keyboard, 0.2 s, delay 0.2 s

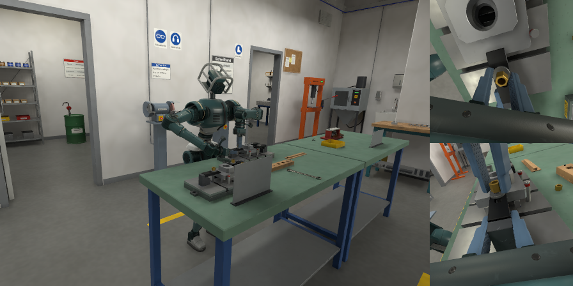R 134 427 1585, 74 21 64, 66 0 -75, 30. L 176 391 1621, 0 100 0, 22 0 -98, 26. Base. Camera 502, 1 23 97, 100 -3 0

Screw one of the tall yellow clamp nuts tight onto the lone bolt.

R> x30 L> e1 x26
